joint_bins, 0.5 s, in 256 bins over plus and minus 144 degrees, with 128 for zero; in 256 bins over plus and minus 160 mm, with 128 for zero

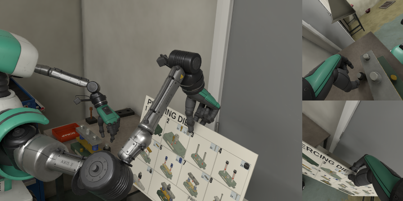R joints 111 76 -64 90 87 -105 12, 443 -439 403, -18 -1 -98, 98 2 -18, 0, tips 16 39 124, 25 50 126, 7 51 124, -10 43 56, -22 42 51. L joints 99 53 -107 98 118 -47 -49, 488 127 79, 0 0 -100, -18 98 0, 26, tips 15 -18 124, 15 -75 125, 7 -43 75, -10 -40 66, -21 -39 60. Torso joints 259. Base. Camera -213 -1112 907, 55 73 -42, 81 -58 4

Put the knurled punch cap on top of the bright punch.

128 128 128 128 128 128 128 0 128 128 128 128 128 128 128 128 128 128 128 128 128 128 128 123 127 128 125 127 131 125 54 128 124 128 128 131 128 128 128 128 128 128 128 128 128 128 128 128 128 128
